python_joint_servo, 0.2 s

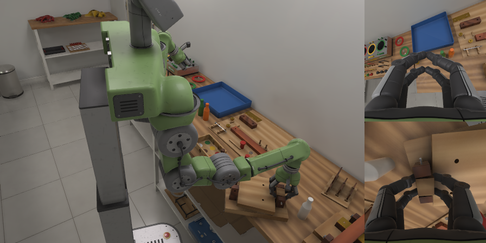R joints -2 5 56 39 136 125 -8, 571 -180 72, 1 0 -100, -83 56 -1, 27, tips 17 -22 145, 18 21 145, -18 23 146, -18 -20 145. L joints 66 -19 74 95 81 -141 96, 352 550 359, 61 35 -71, 13 -93 -35, 0, tips 18 9 145, 18 -4 146, -18 -6 146, -18 7 146. Torso joints 780. Base. Camera -63 -740 961, 24 77 -59, 96 -27 4
right.servo_j([-0.036, 0.094, 0.983, 0.689, 2.368, 2.190, -0.139])
right.gripper.move(0.027)
right.move_thumb(0.017, -0.022, 0.145)
right.move_index(0.018, 0.021, 0.145)
right.move_middle(-0.018, 0.023, 0.146)
right.move_ring(-0.018, -0.020, 0.145)
left.servo_j([1.155, -0.326, 1.296, 1.653, 1.410, -2.456, 1.682])
left.gripper.move(0.000)
left.move_thumb(0.018, 0.009, 0.145)
left.move_index(0.018, -0.004, 0.146)
left.move_middle(-0.018, -0.006, 0.146)
left.move_ring(-0.018, 0.007, 0.146)
torso.move(0.780)
base.move(0.000, 0.000, 0.000)

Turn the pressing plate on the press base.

right.servo_j([-0.035, 0.091, 0.983, 0.695, 2.363, 2.197, -0.109])
right.gripper.move(0.013)
right.move_thumb(0.018, 0.021, 0.117)
right.move_index(0.018, -0.035, 0.099)
right.move_middle(-0.018, -0.035, 0.099)
right.move_ring(-0.018, 0.035, 0.100)
left.servo_j([1.156, -0.327, 1.296, 1.653, 1.411, -2.457, 1.682])
left.move_thumb(0.018, 0.006, 0.145)
left.move_index(0.018, -0.001, 0.145)
left.move_middle(-0.018, -0.003, 0.145)
left.move_ring(-0.018, 0.003, 0.144)
